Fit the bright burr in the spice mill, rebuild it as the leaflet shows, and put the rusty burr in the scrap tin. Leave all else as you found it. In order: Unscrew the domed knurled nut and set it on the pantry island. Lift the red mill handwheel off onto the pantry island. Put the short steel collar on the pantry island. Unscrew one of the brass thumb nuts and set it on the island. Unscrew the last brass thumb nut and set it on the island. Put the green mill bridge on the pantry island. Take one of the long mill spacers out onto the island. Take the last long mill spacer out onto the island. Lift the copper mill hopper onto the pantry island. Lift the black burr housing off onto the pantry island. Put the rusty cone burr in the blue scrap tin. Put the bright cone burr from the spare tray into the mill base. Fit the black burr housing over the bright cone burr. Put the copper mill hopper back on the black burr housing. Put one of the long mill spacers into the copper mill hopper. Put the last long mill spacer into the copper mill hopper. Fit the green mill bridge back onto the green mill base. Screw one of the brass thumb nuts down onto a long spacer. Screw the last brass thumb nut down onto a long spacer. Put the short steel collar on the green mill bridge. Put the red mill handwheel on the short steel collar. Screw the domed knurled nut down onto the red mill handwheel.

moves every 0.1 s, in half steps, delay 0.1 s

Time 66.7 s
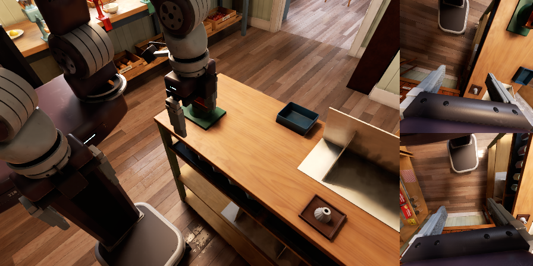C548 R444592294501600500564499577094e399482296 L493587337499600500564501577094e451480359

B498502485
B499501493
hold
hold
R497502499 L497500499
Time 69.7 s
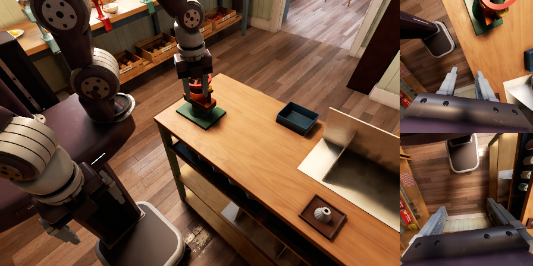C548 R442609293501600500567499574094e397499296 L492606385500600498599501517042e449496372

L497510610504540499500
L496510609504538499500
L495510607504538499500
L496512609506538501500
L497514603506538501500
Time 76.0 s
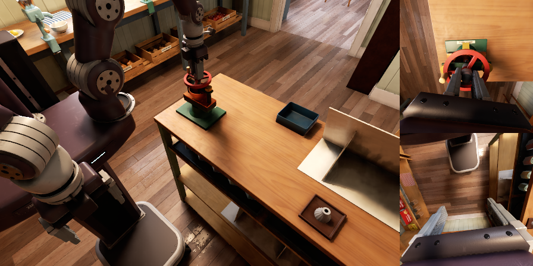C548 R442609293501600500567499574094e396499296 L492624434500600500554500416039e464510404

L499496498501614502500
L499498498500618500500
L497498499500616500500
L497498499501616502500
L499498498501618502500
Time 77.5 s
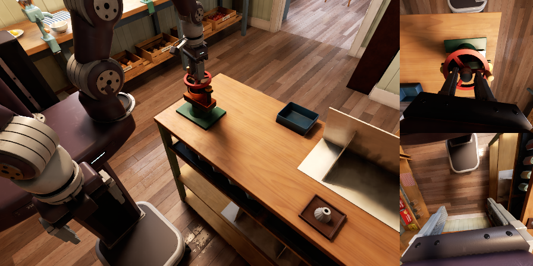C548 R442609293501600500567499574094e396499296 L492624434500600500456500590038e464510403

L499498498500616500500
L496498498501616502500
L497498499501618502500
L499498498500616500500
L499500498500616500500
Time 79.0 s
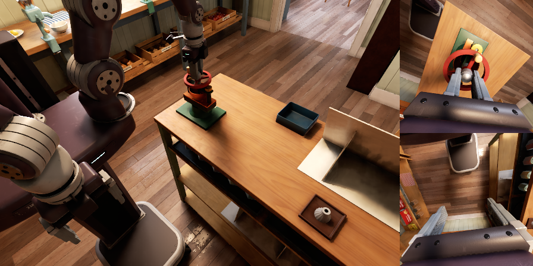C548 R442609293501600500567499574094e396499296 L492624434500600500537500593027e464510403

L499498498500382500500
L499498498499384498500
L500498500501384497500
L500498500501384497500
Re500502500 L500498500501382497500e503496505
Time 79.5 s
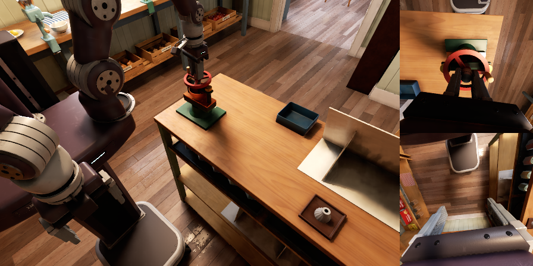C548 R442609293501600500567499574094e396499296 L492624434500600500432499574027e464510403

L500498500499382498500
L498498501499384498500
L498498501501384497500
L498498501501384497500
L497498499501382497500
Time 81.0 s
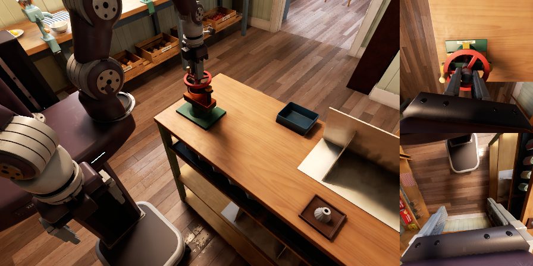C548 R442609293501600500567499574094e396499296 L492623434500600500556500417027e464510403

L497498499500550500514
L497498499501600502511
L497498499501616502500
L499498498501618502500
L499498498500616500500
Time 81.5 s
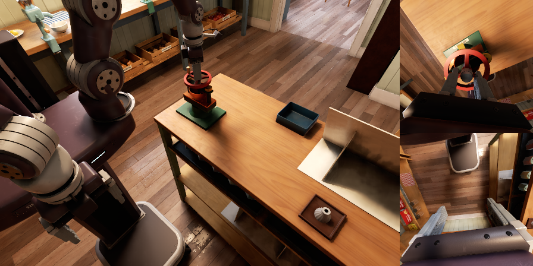C548 R442608294501600500567499574094e396499296 L492623434500600501500501400038e464510403

L499498498500616500500
L499498498501618502500
L499498498501618502500
L499498498499618503500
L497498499501616502500
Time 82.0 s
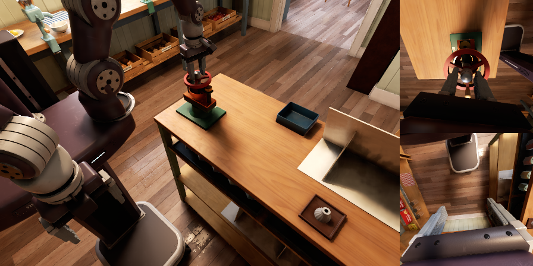C548 R442608293501600500567499574094e396499296 L492623434500600501410501457038e464510403

L499498498500616500500
L499498498501618502500
L497498499501616502500
L499498498501616502500
L499498498501618502500
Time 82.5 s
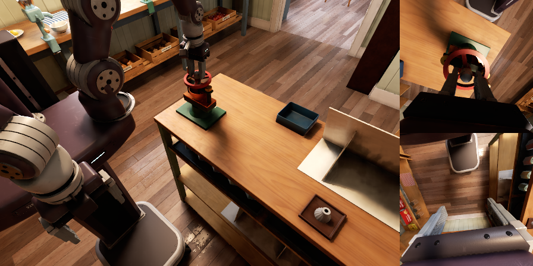C548 R442608293501600500567499574094e396499296 L492623434500600501421500562038e464510403

L499498498501618502500
L497498499501616502500
L497498499501616502500
L499498498501618502500
L499498498501616502500
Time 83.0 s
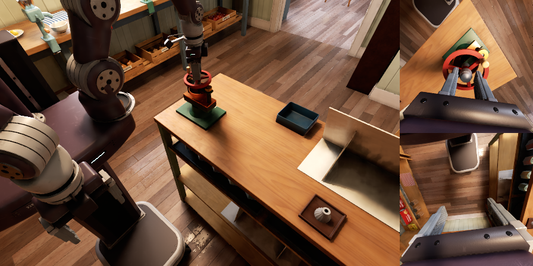C548 R442608293501600500567499574094e396499296 L492623434500600501533499594038e464510403

L499498498501616502500
L499498498501616502500
L498498497501616502500
L496498498500600500462
L497498499500518500500
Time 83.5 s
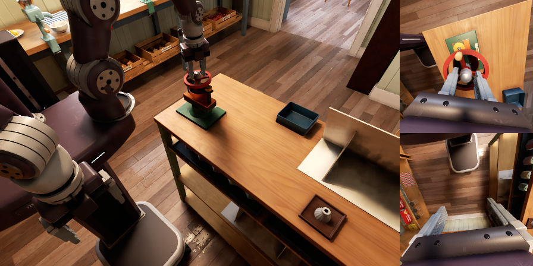C548 R442608293501600500567499574094e396499296 L492623434500600501597500523038e464510403

L497498499500430500500
L497498499499390498500
L499498498499382498500
L499498498499382498500
L499498498499384498500
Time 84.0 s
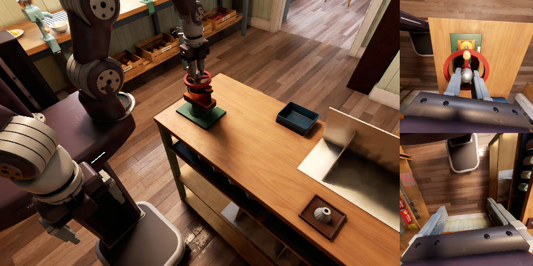C548 R442609293501600500567499574094e396499296 L492623434500600500573500568026e464510403

L499498498501382497500
L499498498502382499500
L497498499499384498500
L499498498499384498500
L500498500499382498500
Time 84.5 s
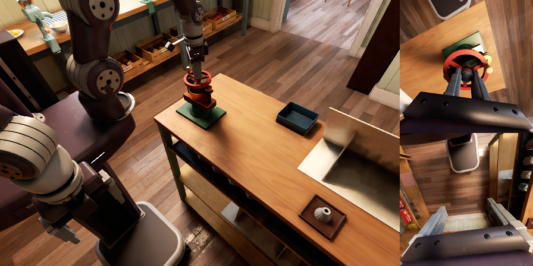C548 R442609293501600500567499574094e396499296 L492623434500600500460500592026e463510403

L500498500501384497500
L500498500502384499500
L498498501499382498500
L498498501501384497500
L498498501501382497500
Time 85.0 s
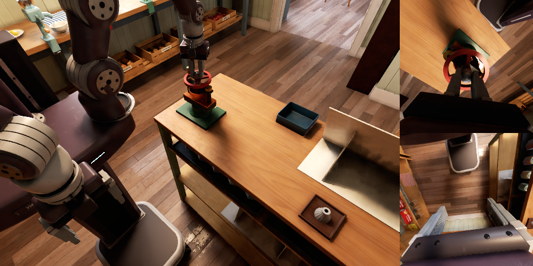C548 R442609293501600500567499574094e396499296 L492623434500600500401500515025e464511403

L498498501501382497500
L498498501501384497500
L498498501501384497500
L498498501501384497500
L497498499502384496500
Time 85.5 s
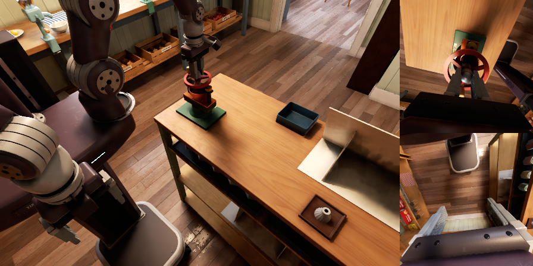C548 R442609293501600500567499574094e396499296 L492623434499600499453499412025e464511403

L497498499502382496500
L497498499502382499500
L497498499502390499500
L497498499502434499500
L497498499500478500500
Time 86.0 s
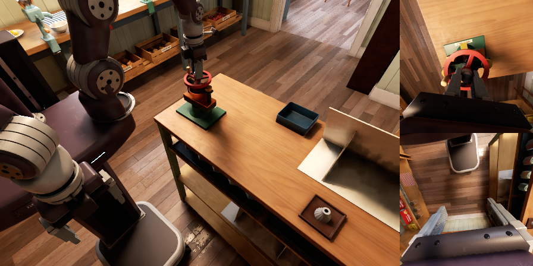C548 R442609293501600500567499574094e396499296 L492623434500600500548500412025e463511402

hold
hold
hold
hold
L497498499500550500515
L497498499501600502513
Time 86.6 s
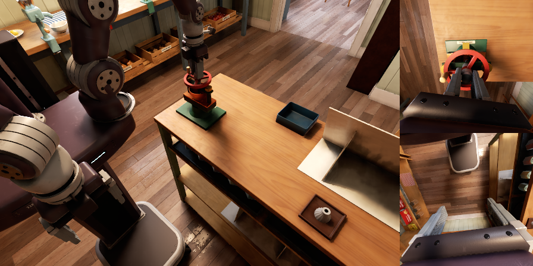C548 R442609293501600500567499574094e396499296 L492623434500600500552500414026e463511402

L497498499503616501500
L499498498500616500500
L499498498500616500500
L499498498501618502500
L498498497501618502500
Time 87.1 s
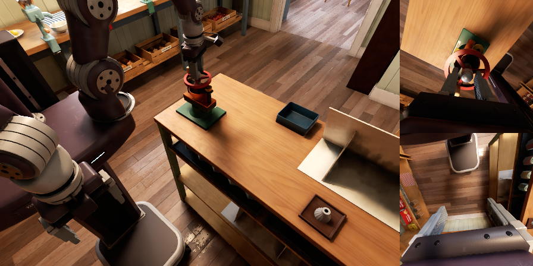C548 R442608293501600500567499574094e396499296 L492623434500600501447501415038e463511402

L499498498501618502500
L497498499501616502500
L499498498499616503500
L499498498499616503500
L499498498500618500500
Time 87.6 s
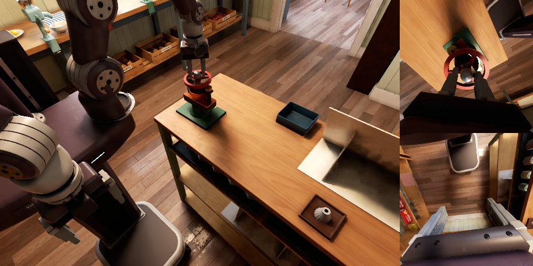C548 R442608293501600500567499574094e396499296 L492623434500600500401500511038e463511402

L497498499500618500500
L497498499501616502500
L499498498501616502500
L499498498501616502500
L499498498501616502500
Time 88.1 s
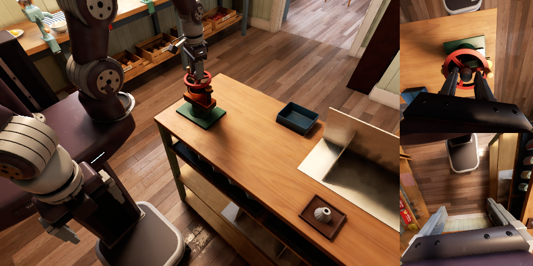C548 R442608293501600500567499574094e396499296 L492623434500600500467500594038e463511402

L499498498501616502500
L499498498501618502500
L497498499500618500500
L497498499500616500500
L499498498501616502500
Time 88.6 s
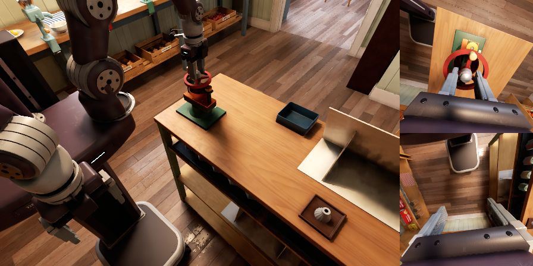C548 R442609293501600500567499574094e396499296 L492623434500600500570500571038e463511402

L499498498501618502500
L499498498500600500462
L499498498502516499500
L499498498502428499500
L499498498499390498500
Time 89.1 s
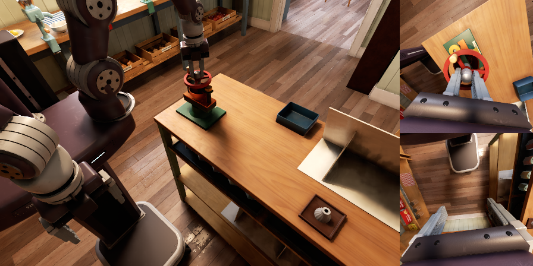C548 R442608293501600500567499574094e396499296 L492623434500600500598500519027e463511402

L499498498499384498500
L499498498501382497500
L499498498501382497500
L500498500501384497500
L500498500501382497500
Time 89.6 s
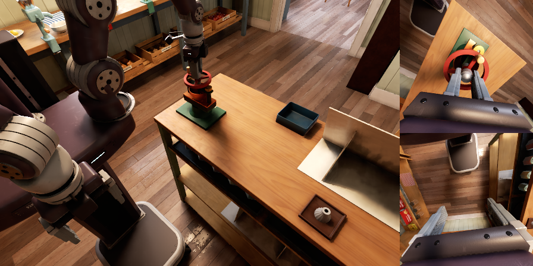C548 R442608293501600500567499574094e396499296 L492623434500600500526500597027e463511402

L500498500499382498500
L500498500499384498500
L500498500501384497500
L500498500501384497500
L500498500501384497500
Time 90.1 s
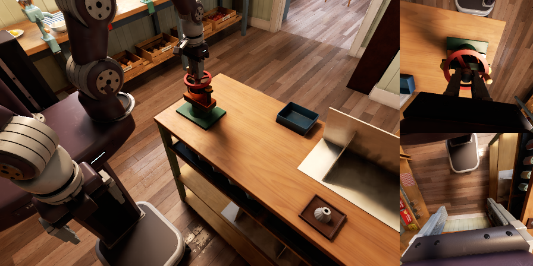C548 R442609293501600500567499574094e396499296 L492623434500600500424500565027e463511402

L500498500501382497500
L498498501501382497500
L498498501501384497500
L498498501501384497500
L498498501501384497500
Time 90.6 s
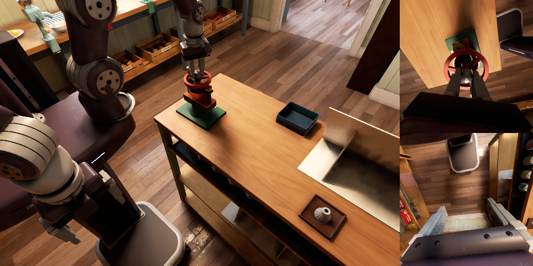C548 R442609293501600500567499574094e396499296 L492623434499600500408499461027e463511402

L498498501502382496500
L498498501502382496500
L498498501501384497500
L497498499502384499500
L497498499502384499500
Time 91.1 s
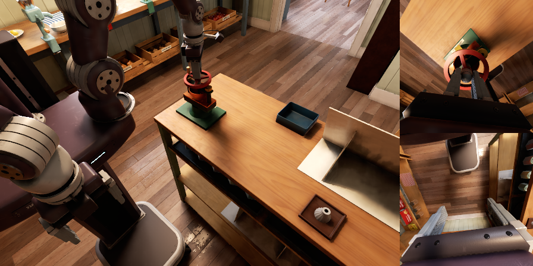C548 R442609293501600500567499574094e396499296 L492623434500600500496500400027e463511402

L497498499502390499500
L497498499502432499500
hold
hold
L497498499500500500500
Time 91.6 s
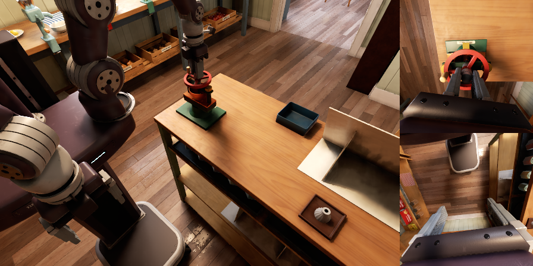C548 R442609293501600500567499574094e396499296 L492623434500600500556500417027e463511402

hold
L497498499500508500514
L497498499500550500511
L497498499501594502500
L499498498501612502500
L499498498500616500500
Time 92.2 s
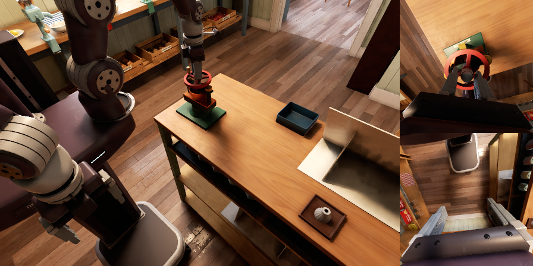C548 R442608294501600500567499574094e396499296 L492623434500600500511500401038e463511402

L499500498500618500500
L499500498501616502500
L499498498501618502500
L499498498500618500500
L499498498500616500500
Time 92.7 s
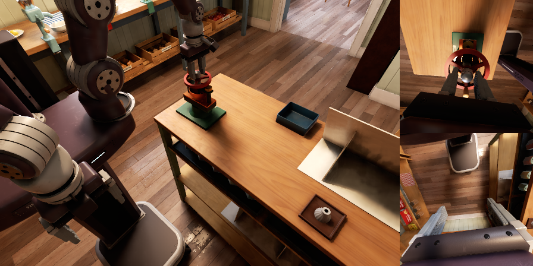C548 R442608293501600500567499574094e396499296 L492623434500600501415500447038e463511402

L497498499501616502500
L497498499501616502500
L499498498501616502500
L499498498501616502500
L498498497501616502500
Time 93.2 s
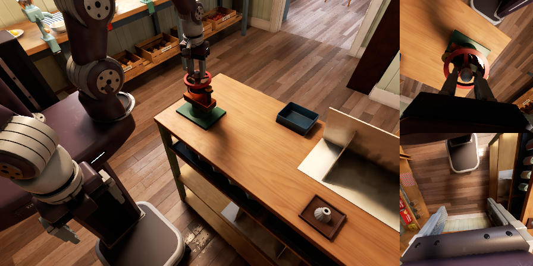C548 R442608293501600500567499574094e396499296 L492623434500600501415500553038e463511402

L498498497501618502500
L499498498499618503500
L499498498499616503500
L497498499500616500500
Re500502500 L497498499500618500500e503496505
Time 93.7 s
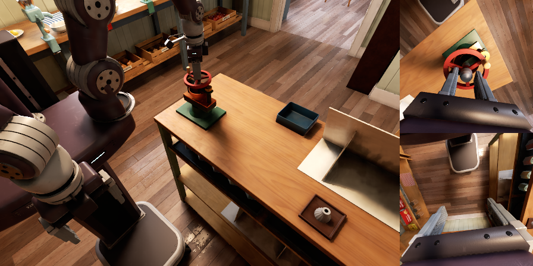C548 R442608293501600500567499574094e396499296 L492623434500600500511500599038e463511402

L499498498501616502500
L499498498503616501500
L499498498502616499500
L499498498501616502500
L499498498501600502462
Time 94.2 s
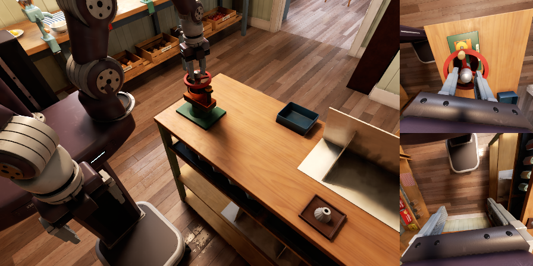C548 R442608293501600500567499574094e396499296 L492623434500600500594500534038e463510402

L499498498500518500500
L500498500499428498500
L500498500501390497500
L500498500501384497500
L500498500499382498500
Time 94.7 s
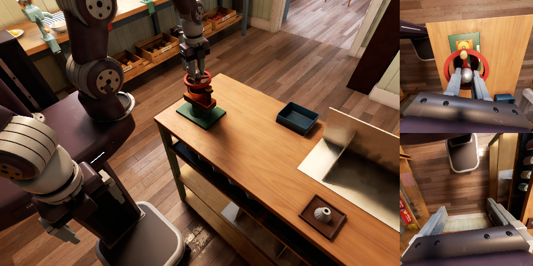C548 R442608293501600500567499574094e396499296 L492623434500600500581500559027e463511402

L500498500501382497500
L500498500501382497500
L500498500501384497500
L500498500501384497500
L500498500501382497500
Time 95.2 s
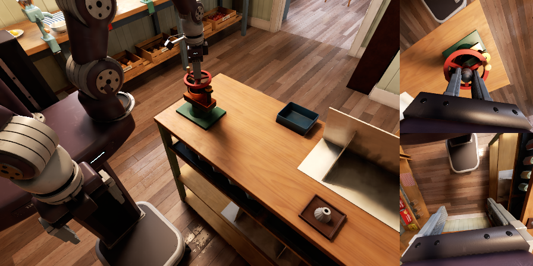C548 R442609293501600500567499574094e396499296 L492623434500600500482500598027e463511402

L500498500501382497500
L500498500501384497500
L500498500499384498500
L500498500499384498500
L500498500501384497500
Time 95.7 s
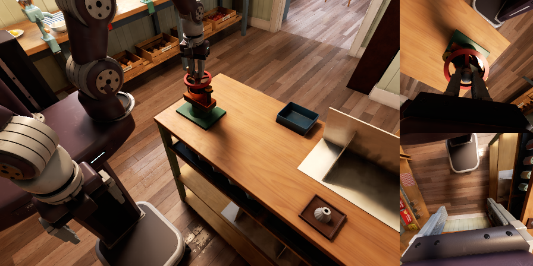C548 R442609293501600500567499574094e396499296 L492623434499600500404500526026e463511402

L500498500501382497500
L500498500501382497500
L500498500501382497500
L500496500501384497500
L500496500501384497500
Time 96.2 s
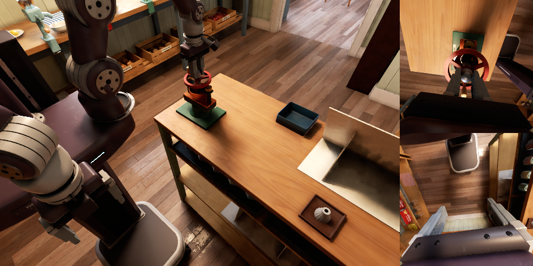C548 R442609293501600500567499574094e396499296 L492623434499600500435499424026e463511402

L500494500502382496500
L499494498502384499500
L499494498502384499500
L497494499501390497500
L499496498499434498500
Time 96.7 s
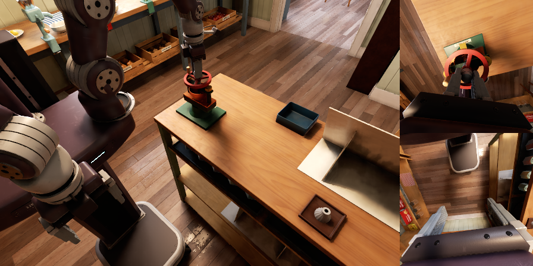C548 R442608294501600500567499574094e396499296 L492622434500600500539500408026e463510401

L499498498500478500500
hold
L499498498500500500500
hold
L499494498
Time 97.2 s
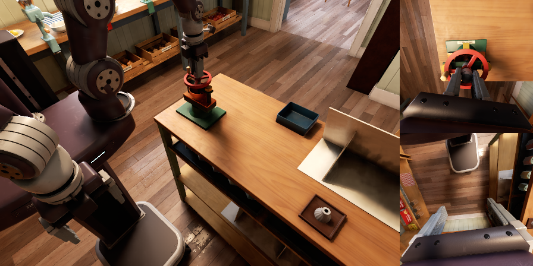C548 R442608293501600500567499574094e396499296 L492622434500600500556500417026e462510401

L499480498
L505468497500502500500
L523468492500512500500
L545480484500526500500
L570506479500542500500
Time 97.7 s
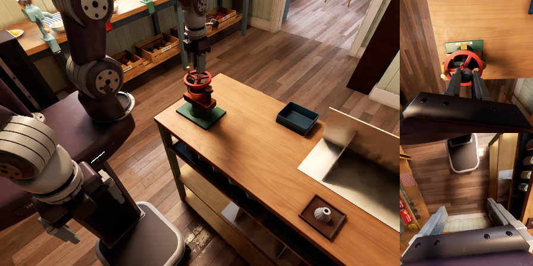C548 R442608293501600500567499574094e396499296 L496616433500600500550500414026e462508399

L590530476500554500500
L595548472500558500500
L595554472501558497500
L590558473499560496500
L588562473501560497500
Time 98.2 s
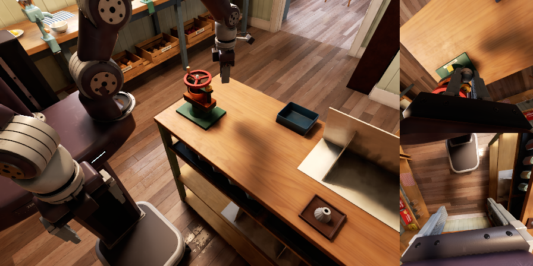C548 R442609294501600500567499574094e396499296 L520627427499600500501500400026e478518399

L584568475501560497500
L579574478501560497500
L573580480501560497500
L564588481501558497500
L550594485501548497500
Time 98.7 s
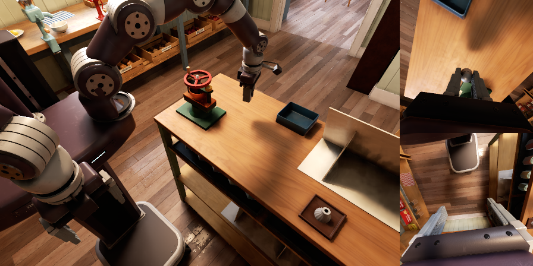C548 R442609293501600500567499574094e396499296 L544650420499600500442500418026e499545399

L537596490501534497500
L520586494501518497500
L506568498
L498544501
L496524501
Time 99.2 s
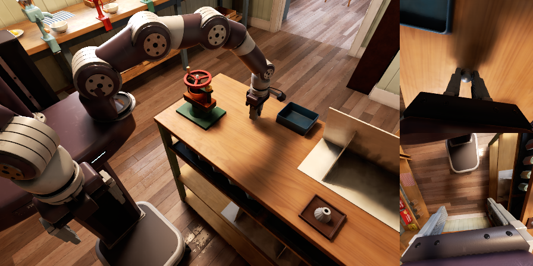C548 R442609293501600500567499574094e396499296 L550670418499600500430500429026e504563399

L497510499
hold
hold
hold
L497502499500500500516
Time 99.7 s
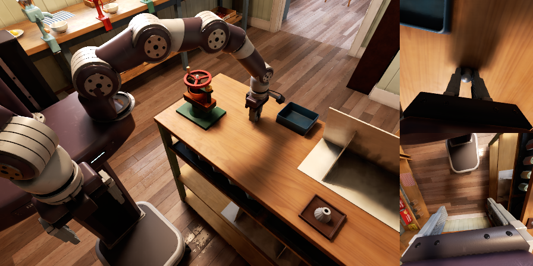C548 R442609293501600500567499574094e396499296 L550672418500600501430501429026e504566399

hold
L497500499
hold
L496488501
L496474501
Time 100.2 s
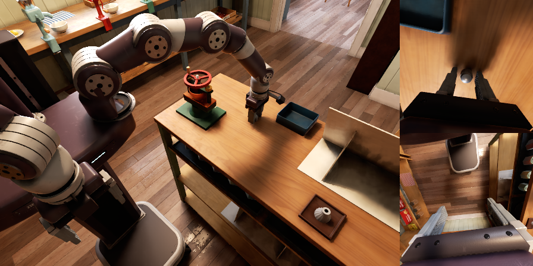C548 R442609293501600500567499574094e396499296 L550672418500600501430500429042e504566399

L494446499
L493416500
L485398503500502500500
L474390508498506501500
L460394512498512501500
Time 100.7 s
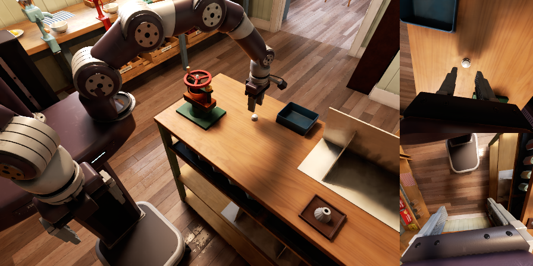C548 R442609293501600500567500574094e396499296 L548653419501600501429501430042e501550398

L446400517498518501500
L433410519499522503538
L422418524499522503500
L412430527499522503500
L406440529499522503500
